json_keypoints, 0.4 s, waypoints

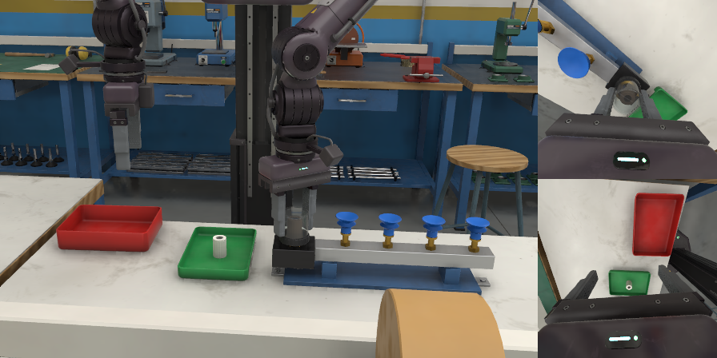R 405 -188 200, 0 0 -100, -99 -14 0, 110. L 436 92 90, 0 0 -100, 56 -83 0, 44. Base. Camera 1301 107 475, -94 -6 -33, -7 100 1
{"right": {"points": [405.5, -188.1, 320.5, 469.7, -179.3, 200.4, 341.0, -197.0, 200.6]}, "left": {"points": [435.8, 92.3, 210.5, 453.5, 65.7, 90.4, 417.7, 119.1, 90.6]}, "base": [0.0, 0.0, 0.000]}

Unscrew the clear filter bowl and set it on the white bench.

{"right": {"points": [405.8, -187.5, 320.4, 470.0, -179.0, 200.3, 341.2, -196.7, 200.5]}, "left": {"points": [435.9, 93.7, 210.8, 462.4, 89.4, 90.7, 408.7, 98.1, 90.9]}, "base": [0.0, 0.1, 0.000]}
